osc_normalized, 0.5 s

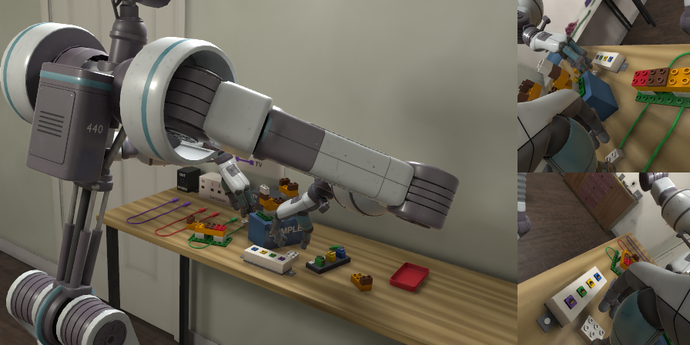R 573 -134 848, 21 3 -98, -24 97 -2, 43, tips 21 26 153, 30 90 154, 6 90 154. L 686 142 845, 32 -4 -95, 29 96 5, 30, tips 21 -32 153, 29 -83 155, 6 -83 155. Base. Camera -745 -894 1547, 79 53 -31, 57 -82 5

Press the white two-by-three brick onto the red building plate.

[0.000, 0.000, 0.000, 0.000, 0.000, 0.000, 0.26, 0.000, 0.000, 0.000, 0.000, 0.000, 0.000, 0.000, 0.000, 0.000, 0.075, -0.059, -0.079, 0.037, 0.402, 0.021, 0.48, 0.000, 0.000, 0.000, 0.000, 0.000, 0.000, 0.000, 0.000, 0.000, 0.000, 0.000, 0.000]
